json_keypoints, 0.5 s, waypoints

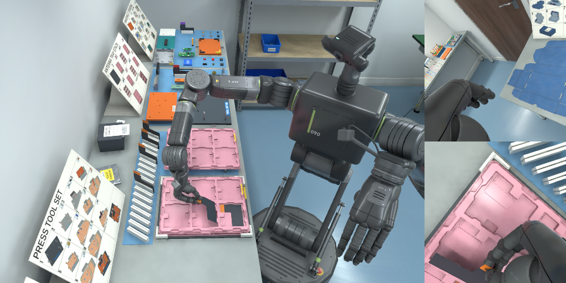R 456 -322 93, -42 63 -66, 38 -53 -75, 0, tips 15 41 124, 23 51 125, 6 52 125, -10 43 56, -22 41 51. L 607 165 487, 0 0 -100, -100 0 0, 96, tips 15 12 123, 21 -106 124, 4 -106 125, -13 -107 122, -28 -104 102. Base. Camera 1109 106 1095, -64 -37 -67, -53 85 4
{"right": {"points": [506.4, -396.7, 171.6, 452.5, -316.2, 100.2, 460.1, -326.9, 85.2], "thumb": [14.6, 40.7, 123.6], "index": [23.3, 51.3, 125.4], "middle": [6.2, 52.4, 124.9], "ring": [-10.0, 42.7, 55.9], "little": [-21.7, 41.4, 50.9]}, "left": {"points": [606.9, 165.1, 607.3, 548.6, 165.2, 487.5, 664.6, 165.2, 487.2], "thumb": [15.1, 12.0, 123.1], "index": [21.1, -105.7, 124.2], "middle": [4.0, -106.2, 125.3], "ring": [-12.5, -106.9, 121.5], "little": [-28.1, -104.4, 102.2]}, "base": [0.0, 0.0, 0.000]}

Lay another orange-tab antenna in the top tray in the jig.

{"right": {"points": [510.4, -394.5, 157.5, 455.5, -316.4, 84.1, 462.6, -327.9, 69.3], "thumb": [16.7, 52.4, 119.2], "index": [21.9, 45.0, 123.1], "middle": [5.3, 47.5, 122.0], "ring": [-10.3, 42.1, 56.0], "little": [-21.3, 41.4, 50.9]}, "left": {"points": [607.1, 165.2, 607.3, 548.7, 165.3, 487.4, 664.7, 165.3, 487.1]}, "base": [0.0, 0.2, 0.001]}
